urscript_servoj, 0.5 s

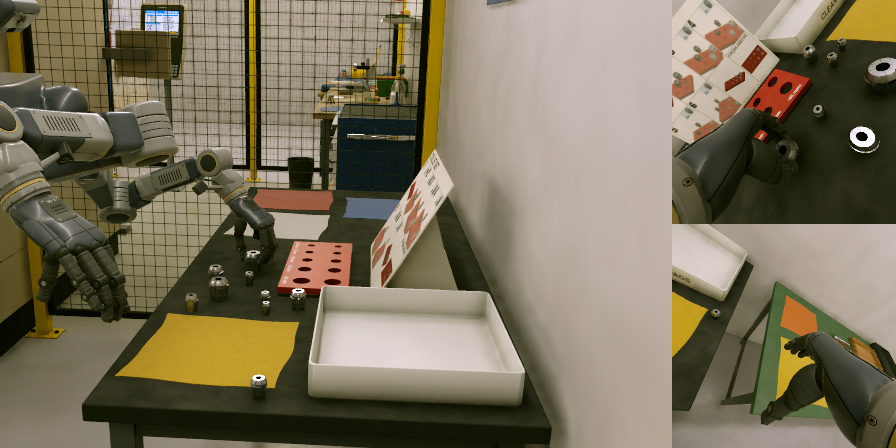R joints -19 106 69 121 -77 -98 -85, 360 -393 213, 0 0 -100, 96 -28 0, 96, tips 15 -12 123, 21 106 124, 4 106 125, -13 107 122, -28 104 102. L joints 83 54 -74 107 63 -76 -9, 456 321 40, -1 0 -100, -93 37 1, 32, tips 15 -22 125, 24 -68 126, 6 -70 125, -9 -40 58, -21 -39 53. Torso joints 536. Base. Camera 721 -1202 554, -5 96 -27, 100 6 2
servoj([-0.3340, 1.8438, 1.1964, 2.1194, -1.3443, -1.7066, -1.4851]) # right
rq_move(0) # right
set_thumb([0.015, -0.012, 0.123]) # right
set_index([0.021, 0.106, 0.124]) # right
set_middle([0.004, 0.106, 0.125]) # right
set_ring([-0.013, 0.107, 0.122]) # right
set_little([-0.028, 0.104, 0.102]) # right
servoj([1.4422, 0.9373, -1.2941, 1.8623, 1.0931, -1.3292, -0.1579]) # left
rq_move(170) # left
set_thumb([0.015, -0.022, 0.125]) # left
set_index([0.024, -0.068, 0.126]) # left
set_middle([0.006, -0.070, 0.125]) # left
set_ring([-0.009, -0.040, 0.058]) # left
set_little([-0.021, -0.039, 0.053]) # left
set_torso([0.536])
set_base([0.000, 0.000, 0.0000])

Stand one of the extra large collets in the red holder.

servoj([-0.3338, 1.8437, 1.1967, 2.1184, -1.3442, -1.7063, -1.4844]) # right
servoj([1.3088, 1.0854, -1.1731, 1.8459, 1.1944, -1.3991, -0.0622]) # left
rq_move(210) # left
set_thumb([0.017, -0.044, 0.119]) # left
set_index([0.022, -0.056, 0.123]) # left
set_middle([0.006, -0.060, 0.122]) # left
set_ring([-0.010, -0.042, 0.056]) # left
set_little([-0.021, -0.040, 0.051]) # left
